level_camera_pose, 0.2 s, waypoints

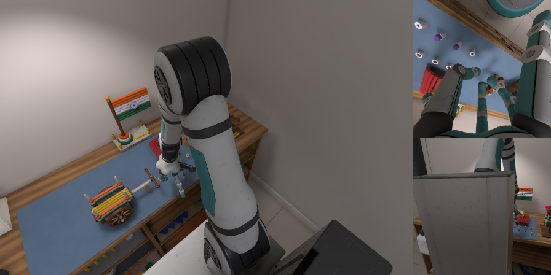R -164 765 468, -15 99 6, -94 -13 -31, 20, tips 0 -18 147, 111 -36 131, 11 15 146, -11 15 147, -111 -36 131. Base. Camera 887, 0 74 67, 100 0 0
R459691367485599506406487469020t500500500i500500500m500500500r500500500l500500500 B500500500

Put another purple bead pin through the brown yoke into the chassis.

R466692375493600502403494477021i503499497l498499498
